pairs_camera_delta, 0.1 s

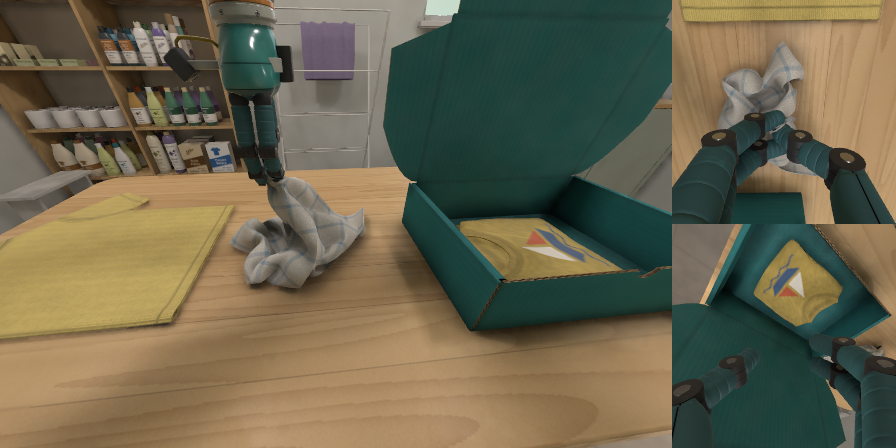R 356 -145 194, -28 61 75, -67 43 -60, 44, tips 0 -31 145, 12 30 147, -12 30 147. L -89 -72 302, 0 82 57, -4 -57 82, 0, tips 0 -1 142, 12 -7 149, -12 -1 142. Base. Head -6 34. Camera 236, 0 -82 -57

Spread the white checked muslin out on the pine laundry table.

R: position x=-9 y=+12 z=+7 rotation rx=-2.5 ry=-1.3 rz=+2.8 grip=-1 thumb thumb_x=+0 thumb_y=+0 thumb_z=+0 index index_x=+0 index_y=+0 index_z=+0 middle middle_x=+0 middle_y=+0 middle_z=+0 | L: position x=+0 y=-1 z=+0 rotation rx=+0.1 ry=+0.0 rz=-0.1 thumb thumb_x=+0 thumb_y=-24 thumb_z=-17 index index_x=+0 index_y=+29 index_z=-18 middle middle_x=+0 middle_y=+13 middle_z=-7 | base forward=+0 left=+0 turn_left=+0.0
